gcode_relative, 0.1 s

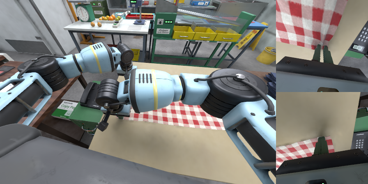R 387 144 15, 11 0 -99, -9 100 -1, 0. L 636 177 15, 10 1 -100, -8 100 0, 11. Base. Camera 208 17 443, 63 14 -76, 22 -98 0

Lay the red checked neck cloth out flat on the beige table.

T1 G91 G1 X1.0 Y-0.4 Z5.0 A0.0 B0.9 C0.4 S4.4
T2 G91 G1 X-0.8 Y-0.1 Z5.3 A0.2 B0.7 C0.3 S1.9
